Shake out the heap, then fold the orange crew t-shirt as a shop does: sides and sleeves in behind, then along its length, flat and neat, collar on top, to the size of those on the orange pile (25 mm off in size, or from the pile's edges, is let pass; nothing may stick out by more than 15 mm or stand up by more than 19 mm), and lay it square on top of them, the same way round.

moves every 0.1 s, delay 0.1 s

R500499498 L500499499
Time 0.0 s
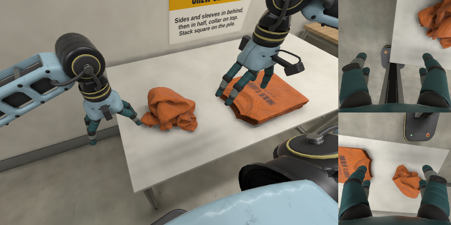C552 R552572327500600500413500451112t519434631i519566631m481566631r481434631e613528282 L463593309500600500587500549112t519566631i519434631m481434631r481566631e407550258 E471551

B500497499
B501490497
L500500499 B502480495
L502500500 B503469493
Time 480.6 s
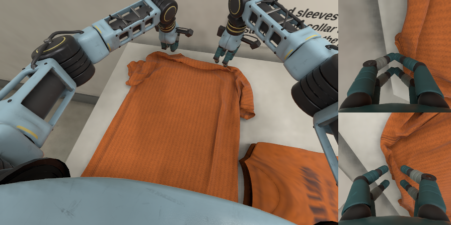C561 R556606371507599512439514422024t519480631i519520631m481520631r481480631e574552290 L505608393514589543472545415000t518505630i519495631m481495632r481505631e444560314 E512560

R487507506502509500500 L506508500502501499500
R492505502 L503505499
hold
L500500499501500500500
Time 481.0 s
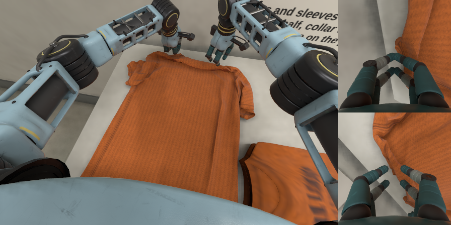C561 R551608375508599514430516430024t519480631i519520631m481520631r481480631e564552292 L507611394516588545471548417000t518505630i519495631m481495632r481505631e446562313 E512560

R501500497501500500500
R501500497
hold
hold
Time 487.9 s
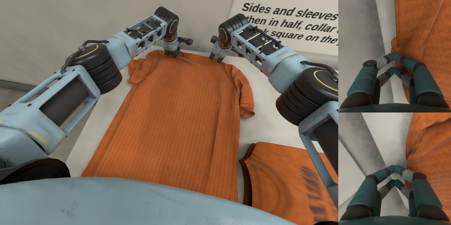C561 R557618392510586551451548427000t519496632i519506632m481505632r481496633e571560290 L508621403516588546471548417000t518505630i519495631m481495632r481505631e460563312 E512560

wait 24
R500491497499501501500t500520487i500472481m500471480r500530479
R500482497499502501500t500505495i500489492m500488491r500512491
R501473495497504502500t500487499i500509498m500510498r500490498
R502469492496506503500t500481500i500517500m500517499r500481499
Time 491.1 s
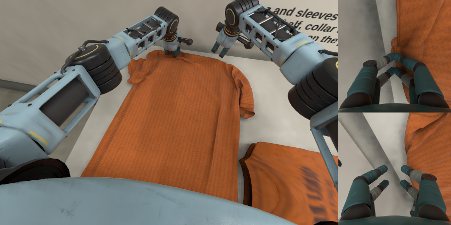C561 R558606388510590543439539431028t519477631i519522631m481522631r481478631e575555290 L508621403516588546471548417000t518505630i519495631m481495632r481505631e460563312 E512560

R513485472491516508500
R514488470491517508500
R515490469491517509500e525495491
R515493468491517509500
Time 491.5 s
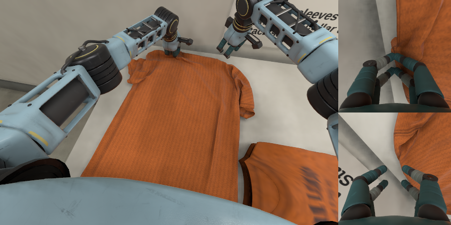C561 R563601379508594533424527441030t519477631i519523631m481523631r481477631e582553289 L508621403516588546471548417000t518505630i519495631m481495632r481505631e460563312 E512560

R514496470491517508500
R512499471491518506500
R511500472492519505500
R511500472493519504500
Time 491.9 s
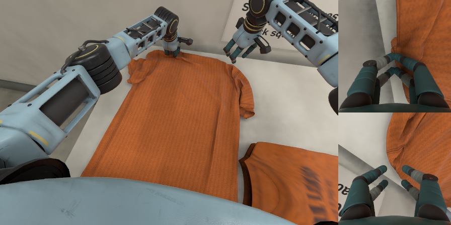C561 R567600369506597523412515456030t519477631i519523631m481523631r481477631e591552285 L508621403516588546471548417000t518505630i519495631m481495632r481505631e460563312 E512560

R511500472493519504500
R511500473493519504500
R511501473493519504500
R510501473493519504500
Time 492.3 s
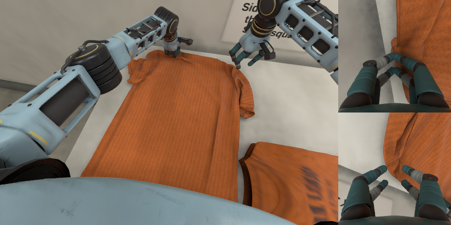C561 R571600360505599515404509475030t519477631i519523631m481523631r481477631e597553282 L508621403516588546471548417000t518505630i519495631m481495632r481505631e460563312 E512560

R510502473493520504500
R510502473493520503500
R510502473494520503500
R510502473494519504500
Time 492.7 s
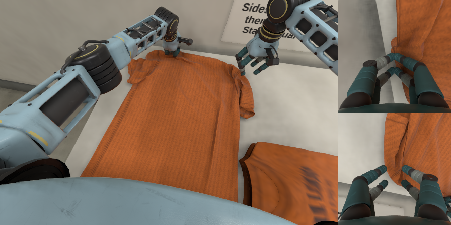C561 R574600352504600507400504497030t519477631i519523631m481523631r481477631e602554278 L508621403516588546471548417000t518505630i519495631m481495632r481505631e460563312 E512560

R508502477494516503500
R507502481495513503500
hold
R501501494
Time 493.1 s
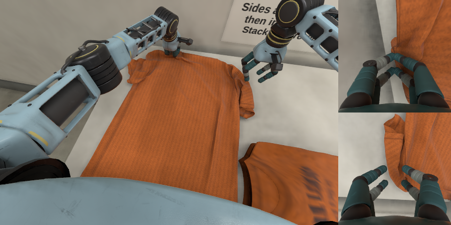C561 R577601344501600501401501514030t519477631i519523631m481523631r481477631e606556274 L508621403516588546471548417000t518505630i519495631m481495632r481505631e460563312 E512560

R500500497
hold
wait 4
R498500500
hold
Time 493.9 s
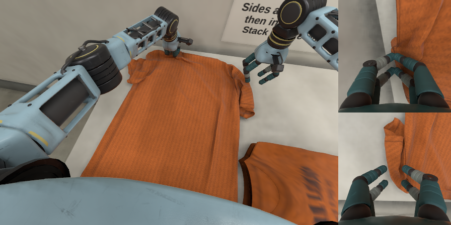C561 R577601343500600500401500516030t519477631i519523631m481523631r481477631e607556273 L508621403516588546471548417000t518505630i519495631m481495632r481505631e460563312 E512560

hold
hold
hold
R498501494500501498500t500495500i500505500m500505500r500495500e501496500
R496504489499501495500
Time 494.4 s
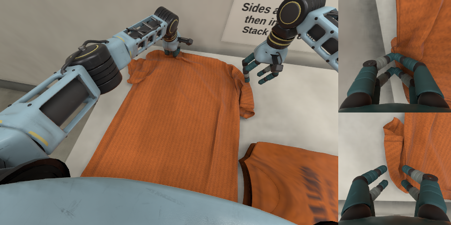C561 R577601344500600500401500516030t519477631i519523631m481523631r481477631e607556274 L508621403516588546471548417000t518505630i519495631m481495632r481505631e460563312 E512560

R494508482498501492500
R492512478498501490500
R491515477498502488500
R492517479498502487500
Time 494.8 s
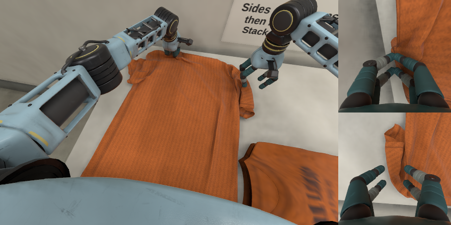C561 R576604339508600499402508517039t519472631i519528631m481527631r481472631e608556273 L508622403516588546471548417000t518505630i519495631m481495632r481505631e460563312 E512560

R494519484497502487500
R495520489497502489500
R497522494498501492500
R498523497
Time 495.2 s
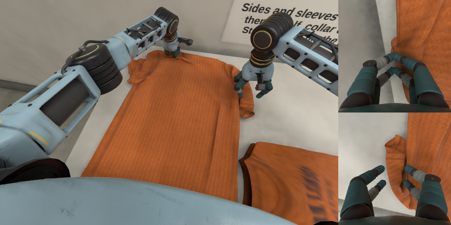C561 R574610333522598496404522519040t519472631i519528631m481528631r481472631e607558273 L508622403516588546471548417000t518505630i519495631m481495632r481505631e460563312 E512560

R499522499
R499517499
R500511499
R500505499
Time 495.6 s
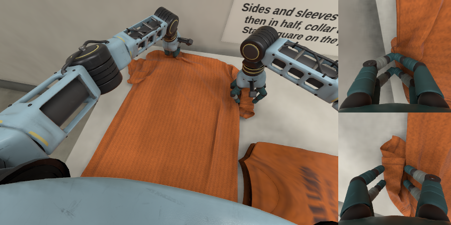C561 R574617333525597495405526519040t519472631i519528631m481528631r481472631e605561274 L508622403516588546471548417000t518505630i519495631m481495632r481505631e460563312 E512560

hold
hold
R500500499t500506500i500495500m500495500r500506500
hold
R501500499t500506500i500495500m500495500
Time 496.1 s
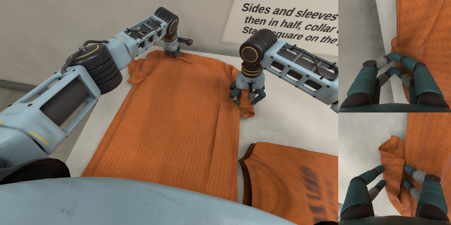C561 R574619333525597495405526519037t519473631i519527631m481527631r481473631e606561274 L508622403516588546471548417000t518505630i519495631m481495632r481505631e460563312 E512560

R501500499t500506500i500495500m500495500r500506500
R502500499t500506500i500495500m500495500r500506500
Rt500506500i500495500m500495500r500506500
R501501499t500506500i500495500m500495500r500506500
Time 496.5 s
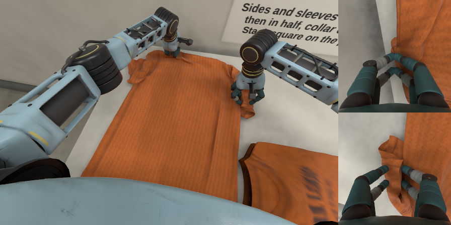C561 R574619333525597495405526519023t519481632i519521631m481521631r481480631e606561274 L508622403516588546471548417000t518505630i519495631m481495632r481505631e460563312 E512560

R501501499t500506500i500495500m500495500r500506500
Rt500506500i500495500m500495500r500506500
R501500499t500506500i500495500m500495500r500506500
R501500499t500506499i500495500m500495500r500506499
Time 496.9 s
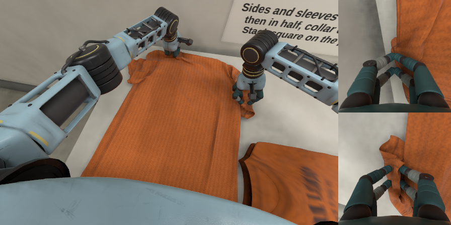C561 R575619332525597495405526519010t519488632i519515631m481515631r481487631e606561273 L508622403516588546471548417000t518505630i519495631m481495632r481505631e460563312 E512560

R501500499t500506499i500495500m500495500r500506499
R501500499t500506500i500495500m500495500r500505500
R501500499i500495500m500495500r500505500
Rt500507499i500494499m500494500r500505500
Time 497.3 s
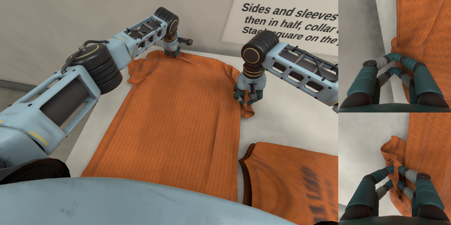C561 R575619332525597495405526519002t519493632i519512632m481511631r481492631e606561273 L508622403516588546471548417000t518505630i519495631m481495632r481505631e460563312 E512560

Rt500502498i500497499m500494499r500507499
Rt500502498m500492499
Rt500508497i500491496m500492496r500509496
Rt500516493i500480490m500480489r500520489
Rt500523488i500470483m500470481r500531480
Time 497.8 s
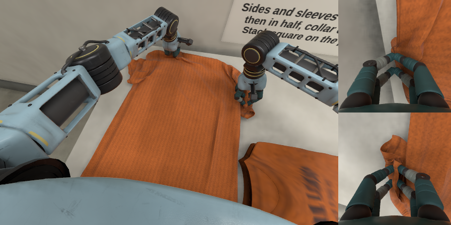C561 R576620332525597495405526519001t519494632i519512632m481510633r481493633e606561273 L508622403516588546471548417000t518505630i519495631m481495632r481505631e460563312 E512560

Rt500524485i500466478m500466477r500533476
Ri500466479m500466478r500533477
hold
R500499499
R500494499500498500500
R501489500500496501500
R503481501501493502500
R506476502501491503500
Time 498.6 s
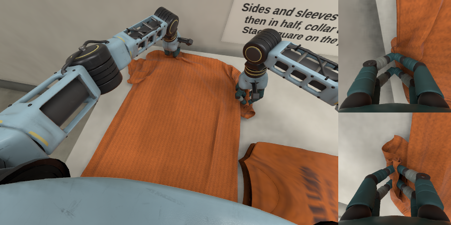C561 R576617332525597496405525517000t519495632i519512632m481509632r481494632e607561273 L508622403516588546471548417000t518505630i519495631m481495632r481505631e460563312 E512560

R508474503501489503500
R510475504500487503500
R512477505500485503500
R515479507500482503500
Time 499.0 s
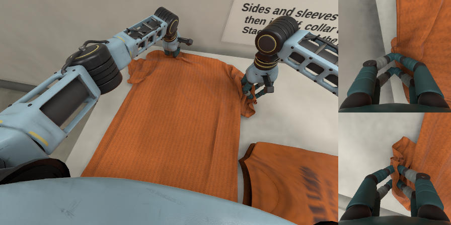C561 R579609334522598499402522504000t519495632i519512632m481509632r481494632e610558271 L508622403516588546471548417000t518505630i519495631m481495632r481505631e460563312 E512560

R518481509500481502500
R520483511499480501500
R521487512499480501500
R521490512500480501500
